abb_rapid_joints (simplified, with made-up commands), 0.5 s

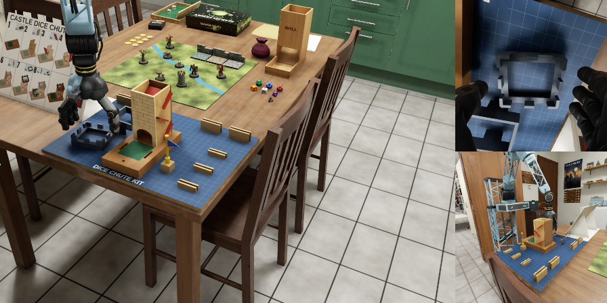R joints 25 44 26 119 -42 26 -63, 614 -27 75, 0 2 -100, -10 99 2, 127, tips 0 -76 176, 30 74 178, 0 74 178, -30 74 178. Torso joints 540. Base. Camera -424 -832 855, 78 27 -57, 35 -93 5
MoveAbsJ [24.9,44.1,26.0,119.5,-41.6,25.7,-62.8], v10, fine, tool0;
g_MoveTo 126.7;
Set_thumb [0.0,-76.2,175.7];
Set_index [30.3,74.5,178.5];
Set_middle [0.0,73.7,177.9];
Set_ring [-30.3,74.3,178.3];
Set_torso [539.9];
Set_base [0.0,0.0,0.0];

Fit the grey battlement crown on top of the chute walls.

MoveAbsJ [22.6,46.8,23.1,118.9,-43.6,22.9,-61.0], v80, fine, tool0;
g_MoveTo 113.3;
Set_thumb [0.0,-70.9,175.8];
Set_index [30.3,68.7,178.4];
Set_middle [0.0,64.5,177.8];
Set_ring [-30.3,67.3,178.2];
Set_base [-0.1,0.0,0.0];
